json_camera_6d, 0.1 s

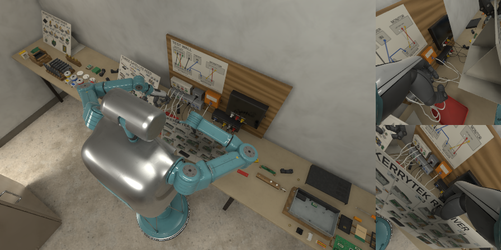R 43 32 1210, -8 66 75, 41 -66 63, 0, tips 15 39 124, 21 50 126, 3 51 125. L -157 -122 1358, 10 72 68, -91 34 -23, 10, tips 17 -29 107, 18 -65 108, 6 -43 74. Base. Camera 1418, 1 -54 -84
{"right": {"position": [0.043, 0.032, 1.210], "rotation": [-0.907, -0.358, 0.220, 0.413, -0.660, 0.628], "gripper": 0.000, "thumb": [0.015, 0.039, 0.124], "index": [0.021, 0.050, 0.126], "middle": [0.003, 0.051, 0.125]}, "left": {"position": [-0.157, -0.122, 1.358], "rotation": [0.402, 0.599, -0.692, -0.910, 0.343, -0.232], "gripper": 0.010, "thumb": [0.017, -0.029, 0.107], "index": [0.018, -0.065, 0.108], "middle": [0.006, -0.043, 0.074]}, "base": [0.000, 0.000, 0.000]}

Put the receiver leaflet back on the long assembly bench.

{"right": {"position": [0.043, 0.055, 1.246], "rotation": [-0.907, -0.358, 0.221, 0.413, -0.661, 0.627], "gripper": 0.000, "thumb": [0.019, 0.074, 0.105], "index": [0.018, 0.026, 0.113], "middle": [0.005, 0.039, 0.118]}, "left": {"position": [-0.157, -0.122, 1.358], "rotation": [0.402, 0.599, -0.693, -0.910, 0.343, -0.232], "gripper": 0.010, "thumb": [0.017, -0.028, 0.107], "index": [0.017, -0.066, 0.108], "middle": [0.006, -0.043, 0.074]}, "base": [0.000, 0.000, 0.000]}
